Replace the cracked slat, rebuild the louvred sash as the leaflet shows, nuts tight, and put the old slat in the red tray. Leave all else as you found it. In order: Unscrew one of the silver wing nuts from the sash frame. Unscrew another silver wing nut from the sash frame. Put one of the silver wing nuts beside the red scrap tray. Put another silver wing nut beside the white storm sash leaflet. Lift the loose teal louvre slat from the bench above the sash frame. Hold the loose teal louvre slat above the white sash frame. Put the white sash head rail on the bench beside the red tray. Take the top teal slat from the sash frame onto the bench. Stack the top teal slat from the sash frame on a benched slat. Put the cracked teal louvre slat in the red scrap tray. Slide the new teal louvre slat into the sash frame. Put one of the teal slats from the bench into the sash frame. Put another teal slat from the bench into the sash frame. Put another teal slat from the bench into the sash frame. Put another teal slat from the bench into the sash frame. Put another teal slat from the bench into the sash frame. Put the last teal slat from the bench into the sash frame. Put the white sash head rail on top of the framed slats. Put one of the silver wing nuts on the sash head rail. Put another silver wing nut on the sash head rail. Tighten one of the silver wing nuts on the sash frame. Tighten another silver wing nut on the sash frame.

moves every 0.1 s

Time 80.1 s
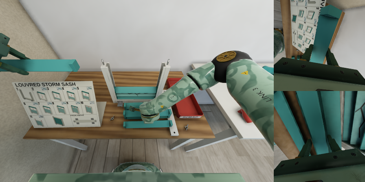C550 R515636318505591541498459591053e567539306 L393553323500591541500459591042e362529241 E500550

hold
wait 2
R499489494
R498477491
R493469501500500501500
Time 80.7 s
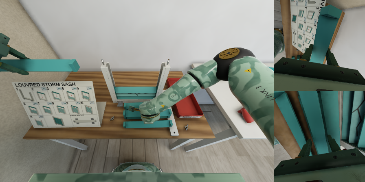C550 R515631316505591541498459591053e567536306 L393553323500591541500459591042e362529241 E500550

R487467516
R483470530501500501500
R480474539501500502500
R480477542
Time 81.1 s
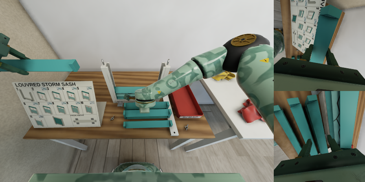C550 R508619327503591542498458591053e566529306 L393553323500591541500459591042e362529241 E500550

R480478543500500502500
R480479542501500503500
R482482539
R486494529
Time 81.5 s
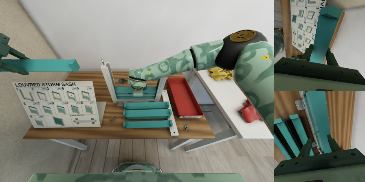C550 R500610345501591542500458591053e561527306 L393553323500591541500459591042e362529241 E500550

R492506518501500501500
R496508508
R500504502
hold
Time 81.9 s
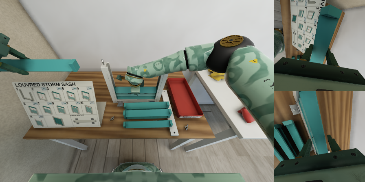C550 R498612350500590543500457590053e559530306 L393553323500591541500459591042e362529241 E500550

hold
hold
hold
R500506502
R500512505
